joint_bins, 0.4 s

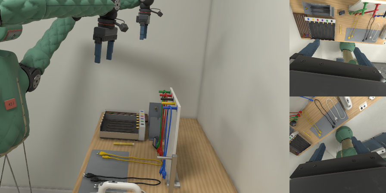R joints 141 39 -106 109 -44 93 -101, 583 -101 584, -6 5 -100, -23 -97 -4, 84. L joints -12 131 30 92 131 -99 21, 655 488 641, 0 0 -100, 0 -100 0, 110. Torso joints 647. Camera 894 -1323 760, -11 96 -25, 99 13 8

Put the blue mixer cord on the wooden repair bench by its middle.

111 112 109 103 133 100 177 144 129 128 128 128 128 128 128 255 127
